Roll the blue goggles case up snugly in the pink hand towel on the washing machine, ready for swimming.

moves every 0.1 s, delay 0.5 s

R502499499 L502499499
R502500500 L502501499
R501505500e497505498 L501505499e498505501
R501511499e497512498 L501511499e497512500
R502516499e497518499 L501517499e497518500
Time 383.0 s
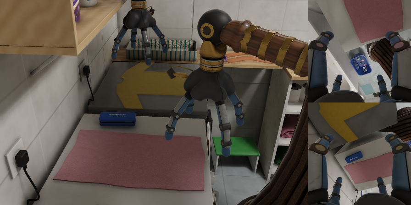C529 R486606551500600500532500405195t500390679i609500679m500609679r391500679e572544610 L535618426500600500468500595196t500610679i610500679m500390679r390500679e622554368

R501520499e497520499 L501522499e498521501
R501525500e498522497 L502526500e499522502
R502525500e499522497 L502525500e500521502
R502521499e498520498 L502521499e499520501
R502518499e497519499 L502519499e498519500
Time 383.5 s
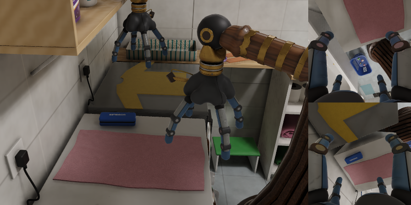C529 R486610550500600500532500405195t500390679i609500679m500609679r391500679e572547610 L535621426500600500468500595196t500610679i610500679m500390679r390500679e622557368

R502517499e497519499 L501518499e498519500
R501518499e497520498 L501518499e498519501
R501518500e497519498 L501518500e498519500
R501519500e497519499 L501519500e498519500
R501519499e497520499 L501520499e498520500
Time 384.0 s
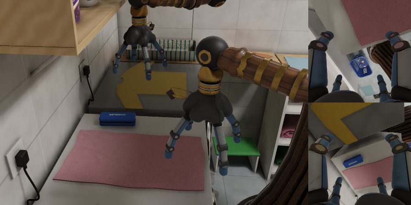C529 R486624551500600500532500405195t500390679i609500679m500609679r391500679e572561610 L535636426500600500468500595196t500610679i610500679m500390679r390500679e622571368

R502520499e497521498 L502521499e498521501
R502519499e498521498 L502520499e498520500
R501519500e498520498 L501519499e498520500
R501519500e497520499 L501520499e498520501
R502519499e497520499 L502520500e498520501
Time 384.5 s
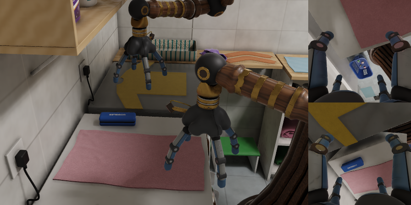C529 R486634551500600500532500405195t500390679i609500679m500609679r391500679e572569610 L535645426500600500468500595196t500610679i610500679m500390679r390500679e622580368

R502518499e497519499 L502518500e498520500
R501515499e496518499 L501515499e497518499
R501509500e496514499 L501510499e497513499
hold
hold
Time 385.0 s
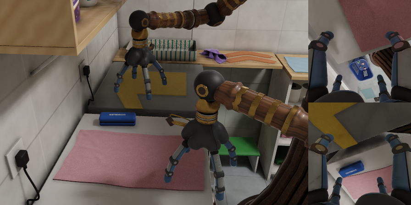C529 R486646551500600500532500405195t500390679i609500679m500609679r391500679e572581610 L535657426500600500468500595196t500610679i610500679m500390679r390500679e622591368

hold
hold
hold
R495501493500508500500t500503500i498500500m500498500r502500500 L501498495500508500500t500497500i497500500m500503500r503500500
R489503488500516500500t500508500i492500500m500492500r508500500 L502495490500515500500t500492500i491500500m500509500r509500500
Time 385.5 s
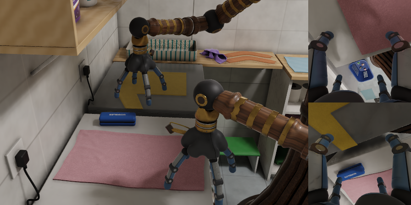C529 R486651551500600500532500405195t500390679i609500679m500609679r391500679e571589610 L535662426500600500468500595196t500610679i610500679m500390679r390500679e622599368

R487503485500518500500t500512500i488500500m500488500r512500500 L502494488500517500500t500488500i488500500m500512500r512500500
R487503486501518501500t500510500i489500500m500489500r511500500 L502494488501517500500t500490500i489500500m500511500r511500500e497486485
R487502486501518501500t500508500i489500500m500489500r511500500 L503494489501518500500t500492500i489500500m500511500r511500500
R487502486500518501500t500505500i489500500m500489500r511500500 L503493489500518500500t500495500i489500500m500511500r511500500
R487503487500518501500t500505500i489500500m500489500r511500500 L503494490500517500500t500495500i489500500m500511500r511500500
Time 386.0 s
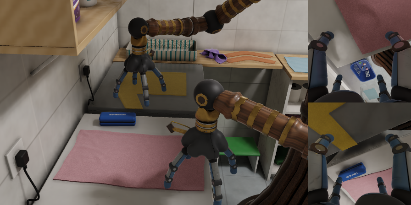C529 R483652548501600500520499402193t500394679i606500679m500606679r394500679e569590606 L535662424500600500479500598193t500606679i606500679m500394679r394500679e622597365

R487503487500519501500t500506500i489500500m500489500r511500500 L502494489500517500500t500494500i489500500m500511500r511500500
R487502486500519501500t500507500i496500500m500496500r504500500 L502494489500517500500t500493500i489500500m500511500r511500500e497485487
R487502486500518501500t500508500i496500500m500496500r504500500 L502494488500517500500t500492500i489500500m500511500r511500500e497484486
R487503486500517501500t500508500i497500500m500497500r503500500 L503494488501518500500t500491500i489500500m500511500r512500500e498485488
R487503487500518501500t500502500i491500500m500491500r509500500 L502494489501518500500t500491500i488500500m500512500r512500500
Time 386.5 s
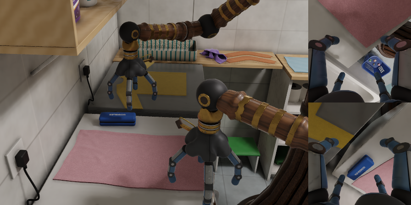C529 R475654541501600500485500401161t500407679i588500679m500588679r412500679e563592597 L536659418500600500513500599161t500593679i588500679m500412679r412500679e622591358

R487502487500518501500t500498500i499500500m500499500r501500500 L502493489500517500500t500491500i488500500m500512500r512500500
R488502487500518501500t500502500i500500499m500500499r500500499e485495483 L502494490500517500500t500491500i488500500m500512500r512500500
R487502487500518501500t500509500i490500500m500490500r510500500 L502494489500517500500t500491500i488500500m500512500r512500500
R488502488500517501500t500503500i501500500m500501500r499500500 L503494490500516500500t500489500i488500500m500512500r512500500
R493501492500510500500t500500499 L502496494500510500500t500488500i488500500m500512500r512500500
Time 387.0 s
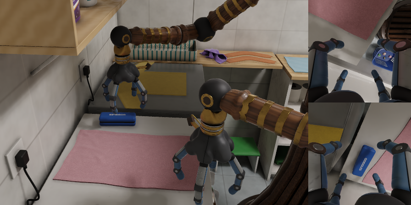C529 R468656534501600500455500411143t500418679i581500679m500581679r419500679e558593589 L537656412500600500542500591135t500582679i573500679m500427679r427500679e622584352

Lt500488500i487500500m500513500r513500500
R501499501500500501500t500499500 L501499500t500488500i489500500m500511500r511500500
Lt500487500i494500500m500506500r506500500
Lt500487500i496500500m500504500r504500500
Lt500498499i496500499m500504499r504500499
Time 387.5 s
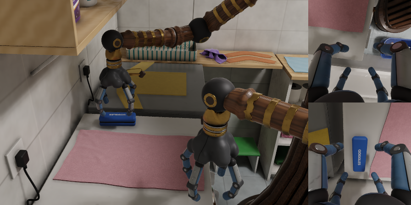C529 R460658527501600500428501431136t500421679i577500679m500577679r423500679e551591579 L537653407500600500569500572099t500564679i554500679m500446679r447500679e622577346

R502499499 Lt500493497i486500495m500514495r514500495
R502498500 L502499499t500496500i499500500m500501500r501500500
R502498500 Lt500492499i494500498m500506498r506500498
Lt500489497i489500496m500511496r510500496
Lt500501500i504500501m500496501r496500501
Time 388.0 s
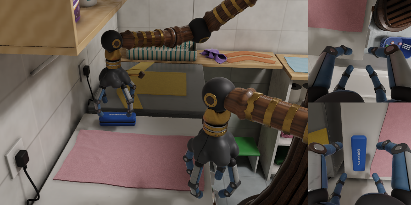C529 R460658528500600500428500431140t500420679i579500679m500579679r421500679e551592580 L537653407500600500569500572071t500547679i543500679m500457679r457500679e622577346

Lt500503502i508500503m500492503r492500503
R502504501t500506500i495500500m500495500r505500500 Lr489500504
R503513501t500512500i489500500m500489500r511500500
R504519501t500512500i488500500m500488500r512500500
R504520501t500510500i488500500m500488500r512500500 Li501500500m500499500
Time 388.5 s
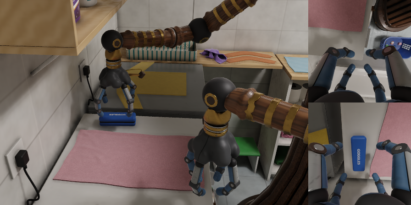C529 R461657527500600500428500431140t500420679i579500679m500579679r421500679e551592580 L537653407500600500569500572048t500537676i531500675m500469675r469500675e622577346

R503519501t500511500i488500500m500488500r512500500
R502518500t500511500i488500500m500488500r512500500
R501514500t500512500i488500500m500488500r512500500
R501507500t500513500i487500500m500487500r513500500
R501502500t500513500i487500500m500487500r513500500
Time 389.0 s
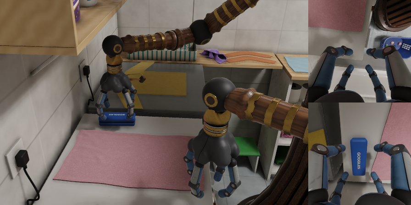C529 R461664528500600500428500431118t500431679i569500679m500569679r431500679e553593579 L537653407500600500569500572064t500542679i541500679m500459679r458500679e622577346

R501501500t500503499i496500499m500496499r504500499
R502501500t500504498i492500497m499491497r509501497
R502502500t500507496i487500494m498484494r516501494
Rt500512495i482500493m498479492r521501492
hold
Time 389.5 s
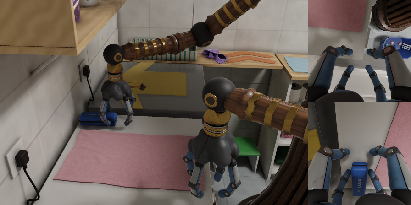C529 R461671528500600500428500431083t500450679i552500679m500552679r448500679e554595577 L537653407500600500569500572065t500542679i542500679m500458679r458500679e622577346

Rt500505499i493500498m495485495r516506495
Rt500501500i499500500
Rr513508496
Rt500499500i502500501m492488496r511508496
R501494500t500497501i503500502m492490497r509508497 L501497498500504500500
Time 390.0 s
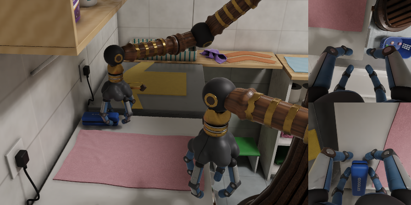C529 R461672528500600500428500431059t500463674i532500672m507542676r457493676e554596577 L537653407500600500569500572065t500542679i542500679m500458679r458500679e622577346

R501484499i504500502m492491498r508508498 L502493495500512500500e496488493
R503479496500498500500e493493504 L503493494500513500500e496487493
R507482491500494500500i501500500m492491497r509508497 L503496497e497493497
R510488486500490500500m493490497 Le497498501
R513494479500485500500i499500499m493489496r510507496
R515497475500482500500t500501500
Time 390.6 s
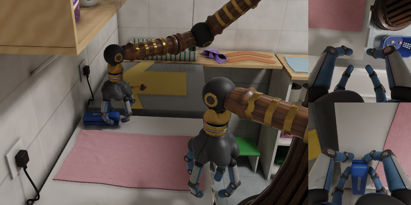C529 R462671528500600500428500431060t500463674i532500673m508542676r458492676e554596577 L537652406500600500572500569065t500542679i542500679m500458679r458500679e622576345

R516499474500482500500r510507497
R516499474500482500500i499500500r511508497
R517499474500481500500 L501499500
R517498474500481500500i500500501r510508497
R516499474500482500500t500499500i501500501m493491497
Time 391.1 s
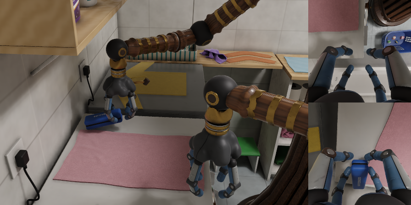C529 R467664519500600500445500417061t500462675i533500673m507542676r458492676e553595578 L538651405500600500578500562065t500542679i542500679m500458679r458500679e622573343

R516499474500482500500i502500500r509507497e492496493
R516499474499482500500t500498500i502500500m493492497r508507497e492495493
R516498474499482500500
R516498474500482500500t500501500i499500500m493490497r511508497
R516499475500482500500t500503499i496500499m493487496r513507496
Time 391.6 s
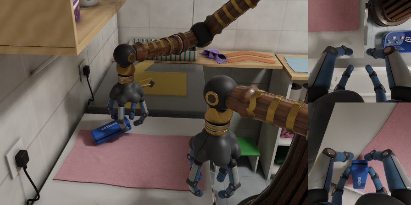C529 R475664504500600501477501403060t500462675i533500674m507542676r458493676e553595575 L538651405500600500578500562065t500542679i542500679m500458679r458500679e622573343

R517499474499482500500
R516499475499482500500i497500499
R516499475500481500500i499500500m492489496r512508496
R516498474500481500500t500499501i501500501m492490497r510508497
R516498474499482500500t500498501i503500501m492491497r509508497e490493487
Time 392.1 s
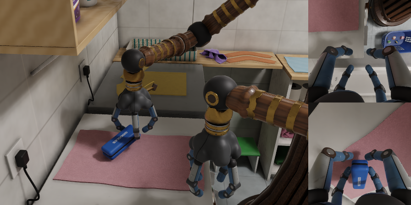C529 R482664491500600501508501400061t500461675i534500674m507542676r458493676e550594572 L538651405500600500578500562065t500542679i542500679m500458679r458500679e622573343

R516499474499482500500m492492498
R516499475499482500500t500498501i503500501m492493498r508508498
R513499481500486500500r507508498
R507499491r508508497
R502498499499499500500
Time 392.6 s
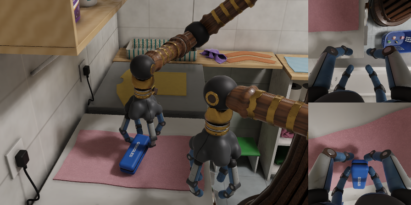C529 R491664477500600501543501410058t500463675i531500673m508541676r458492676e547592566 L538651405500600500578500562065t500542679i542500679m500458679r458500679e622573343

hold
R501499501
Rm493491497
hold
L501499501
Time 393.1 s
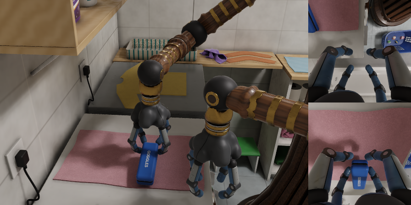C529 R496664467499600501562501422062t500461676i534500674m507542676r457493676e543590560 L538651404500600500578500562065t500542679i542500679m500458679r458500679e622573343

L501499502
hold
hold
hold
R502499513
R504498524
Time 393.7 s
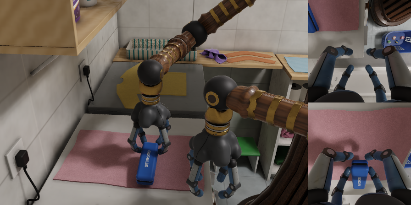C529 R496664467500600500562501422062t500461676i534500674m507542676r457493676e544590561 L538651405500600500578500562065t500542679i542500679m500458679r458500679e622573343

R505498529
R505499529
R504500527
R503502524
R503507516e503500510
R502512509
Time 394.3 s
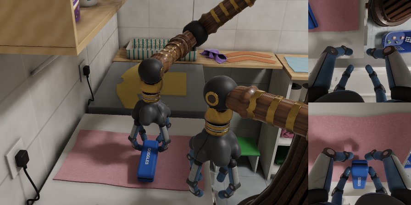C529 R497664472499600500562501421062t500461676i534500674m507542676r457493676e545591565 L538651405500600500578500562065t500542679i542500679m500458679r458500679e622573343

R501514505
R501513503r509507497
R502508502i500500499
Rt500500499
hold
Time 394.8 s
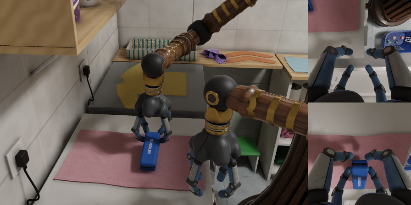C529 R499665485499600500562500422062t500461676i534500674m507542676r457493676e551593576 L538651405500600500578500562065t500542679i542500679m500458679r458500679e622573343

Rt500501500i499500500r510507497
Rt500503499i497500499m493488496r513507496
Ri496500499m493487495r514507495
Ri497500499r513504496
Rt500494501i506500502m493495498r505504498
